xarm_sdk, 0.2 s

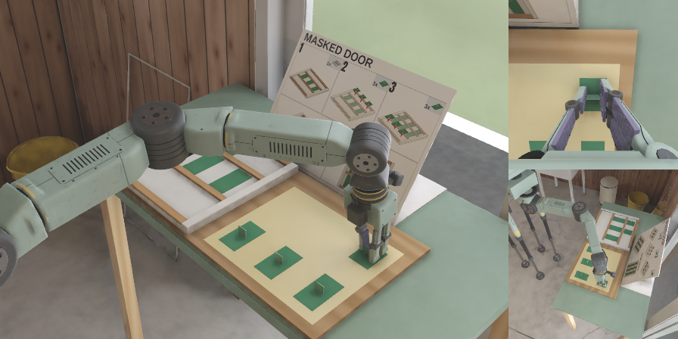R 898 -131 32, 17 4 -98, 24 -97 0, 21. Camera 273 -821 854, 39 72 -58, 88 -48 -1
arm.set_servo_cartesian([897.7, -131.1, 32.3, 179.9, -10.2, 13.9])
arm.set_gripper_position(152)

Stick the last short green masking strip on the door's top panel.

arm.set_servo_cartesian([902.2, -145.4, 74.3, 190.3, -9.9, 12.1])
arm.set_gripper_position(0)
